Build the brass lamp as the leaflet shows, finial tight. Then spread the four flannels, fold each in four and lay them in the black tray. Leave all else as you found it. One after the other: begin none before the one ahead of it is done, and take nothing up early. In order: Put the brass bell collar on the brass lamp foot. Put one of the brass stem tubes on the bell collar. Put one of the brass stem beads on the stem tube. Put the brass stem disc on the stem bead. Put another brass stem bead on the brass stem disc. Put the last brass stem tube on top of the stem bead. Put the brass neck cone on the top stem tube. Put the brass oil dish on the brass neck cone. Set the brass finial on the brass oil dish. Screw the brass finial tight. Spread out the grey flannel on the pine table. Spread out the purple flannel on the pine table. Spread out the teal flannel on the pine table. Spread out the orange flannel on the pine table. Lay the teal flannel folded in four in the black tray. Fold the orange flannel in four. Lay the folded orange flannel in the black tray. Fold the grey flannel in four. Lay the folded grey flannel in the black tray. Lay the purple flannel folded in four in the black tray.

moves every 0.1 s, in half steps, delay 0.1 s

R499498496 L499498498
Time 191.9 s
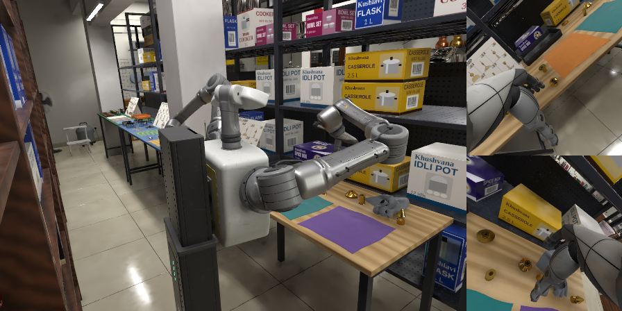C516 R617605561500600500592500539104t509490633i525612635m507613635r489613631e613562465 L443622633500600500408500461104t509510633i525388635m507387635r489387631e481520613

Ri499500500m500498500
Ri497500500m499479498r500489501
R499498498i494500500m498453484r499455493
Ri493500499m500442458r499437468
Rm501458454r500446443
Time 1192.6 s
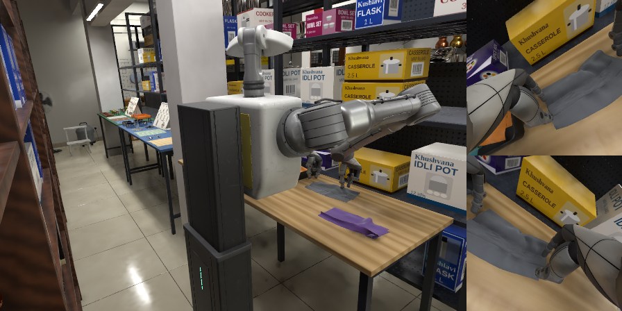C516 R621634561482598493582519553016t515528634i516573636m507547580r489543571e638536477 L595638603488597480418479447016t515472634i516427635m507453580r489457571e497558624

R523506515e493506514 L497528497
R516506509e494504511 L497518497
R508502503 L497510497
hold
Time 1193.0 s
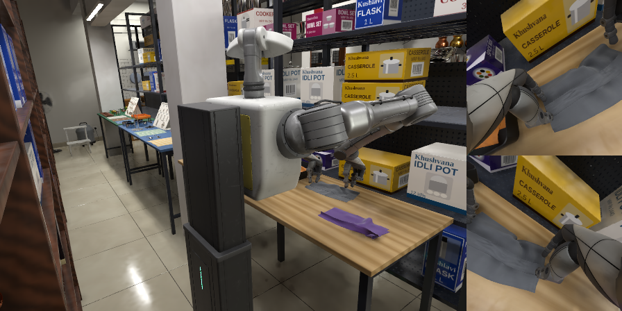C516 R626635564481598491582521553016t515528634i516573636m507547580r489543571e637536479 L594644602488597480418479447016t515472634i516427635m507453580r489457571e498560624

hold
hold
L499498496
L495498493
L493498492
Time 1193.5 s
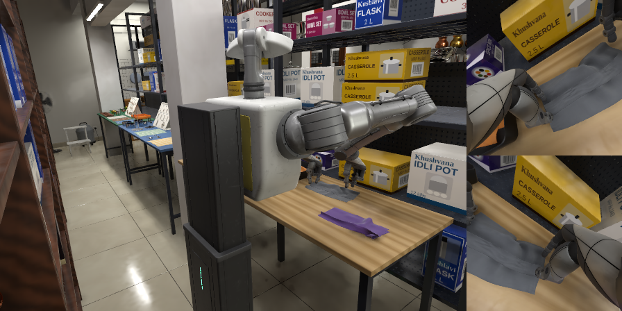C516 R626635564481598492582521553016t515528634i516573636m507547580r489543571e637536479 L594644602488597480418479447016t515472634i516427635m507453580r489457571e497560624

L490496491
L490496491
R500498496 L490496491
L489496489
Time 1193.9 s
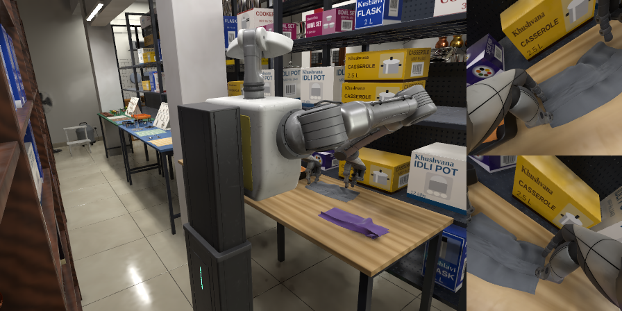C516 R626635564481598492582521553016t515528634i516573636m507547580r489543571e637536479 L592644601488597480418479447016t515472634i516427635m507453580r489457571e496560624

L489496489
L491496493
L493496494
R499498498
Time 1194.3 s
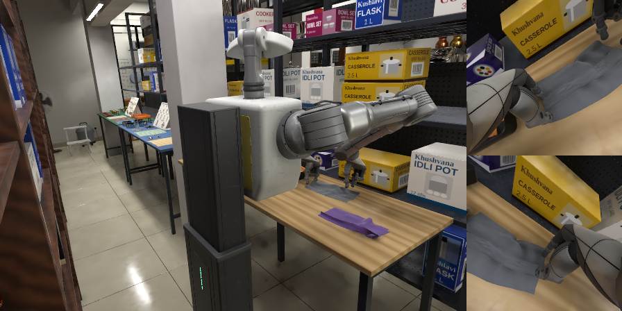C516 R626635564481598492582521553016t515528634i516573636m507547580r489543571e637536479 L590644600488597480418479447016t515472634i516427635m507453580r489457571e494560624

hold
hold
L502496499t501496500i500504500
L502494499t501494500i500505500
Li500505500
